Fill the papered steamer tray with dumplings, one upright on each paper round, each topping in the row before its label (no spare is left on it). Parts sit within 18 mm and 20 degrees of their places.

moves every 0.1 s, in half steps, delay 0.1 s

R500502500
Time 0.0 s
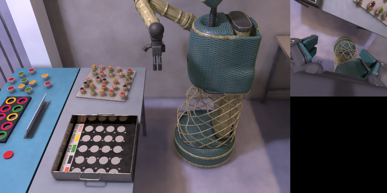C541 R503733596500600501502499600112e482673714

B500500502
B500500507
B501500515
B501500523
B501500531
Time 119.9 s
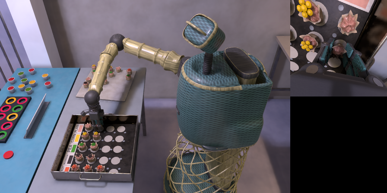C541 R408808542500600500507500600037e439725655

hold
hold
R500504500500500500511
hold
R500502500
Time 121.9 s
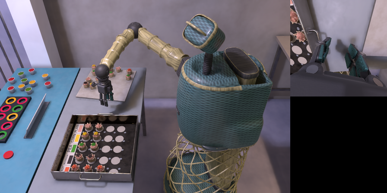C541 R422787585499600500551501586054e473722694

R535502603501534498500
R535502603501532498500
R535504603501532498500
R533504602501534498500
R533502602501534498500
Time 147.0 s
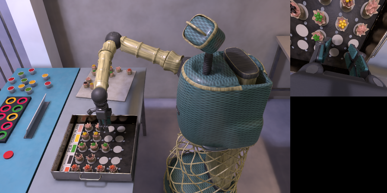C541 R422788533500600499511501599054e438714648

R477502608501502498500e550512594
R477502608501504498500e552516591
R475502606502504501500e554516585
R475502606502504501500
R475502606
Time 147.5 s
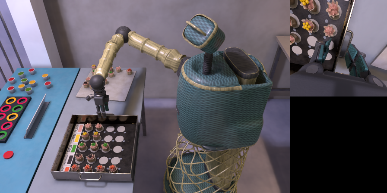C541 R416788559500600499513501599054e452718673

R475500606503504500500
R475500606
R475502606500504500500e565522569
R477502608500504500500e565526563
R477502608e563522556
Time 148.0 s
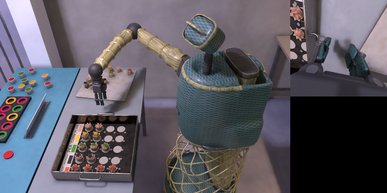C541 R410788588500600499517501599054e470724692

R475500606502502501500e561520549
R475500606502504501500
R477502605
R475502606503502500500
R475500606503502500500
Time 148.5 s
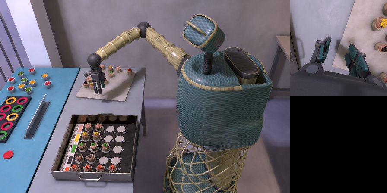C541 R403788617500600500519500598054e486728704

R475500606502502501500
R477500608502502501500
R477502608502502501500
R477502605
R477508605502502501500
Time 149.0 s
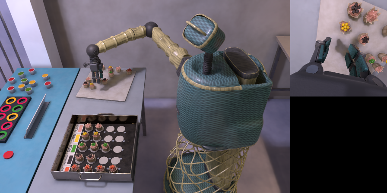C541 R397788646500600499520501598054e498732711

R476514602
R481524580
R487530554
R494524526
hold
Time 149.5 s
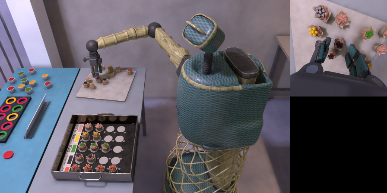C541 R393794666500600500521500598054e503735713

hold
hold
hold
hold
R500500497
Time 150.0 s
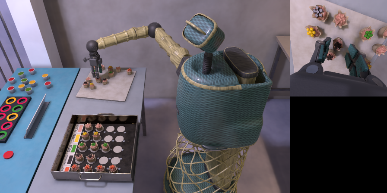C541 R393793665500600500521500598054e503735713

R499500494
hold
hold
hold
hold
